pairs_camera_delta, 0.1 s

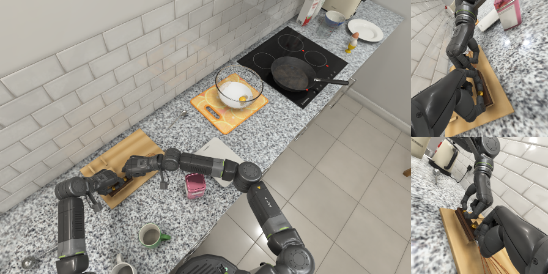R -325 165 1022, -54 46 70, -84 -24 -49, 0, tips 21 44 80, 18 44 123, 6 43 74, -10 40 66, -22 39 60. L -382 214 1000, -10 51 86, -65 62 -44, 2, tips 16 -34 106, 25 -57 109, 6 -44 64, -10 -42 58, -22 -41 53. Base. Camera 1046, 10 -51 -85

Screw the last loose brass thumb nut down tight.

R: position x=+1 y=+8 z=+15 rotation rx=+0.2 ry=+1.3 rz=-0.8 thumb thumb_x=+1 thumb_y=+1 thumb_z=+0 index index_x=+2 index_y=-9 index_z=-5 middle middle_x=+0 middle_y=+0 middle_z=+0 ring ring_x=+0 ring_y=+0 ring_z=+0 little little_x=+0 little_y=+0 little_z=+0 | L: position x=-2 y=+0 z=+1 rotation rx=+0.5 ry=-2.5 rz=-4.3 grip=+1 thumb thumb_x=+1 thumb_y=+1 thumb_z=+0 index index_x=-7 index_y=-2 index_z=+0 middle middle_x=+0 middle_y=+0 middle_z=+1 ring ring_x=+0 ring_y=+1 ring_z=+0 little little_x=+0 little_y=+1 little_z=+0 | base forward=+0 left=+0 turn_left=+0.0
